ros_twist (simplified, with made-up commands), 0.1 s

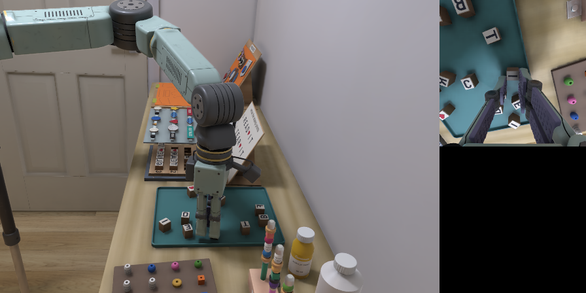R 775 13 33, 0 0 -100, 13 -99 0, 18. Base. Camera 942 -554 493, -24 86 -44, 95 30 6

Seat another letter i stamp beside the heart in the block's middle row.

twist: {linear: {x: 0.000, y: 0.000, z: 0.040}, angular: {x: 0.00, y: 0.00, z: 0.00}}
gripper: {position: 0.010}
cmd_vel: {linear: {x: 0.000, y: 0.000}, angular: {z: 0.00}}
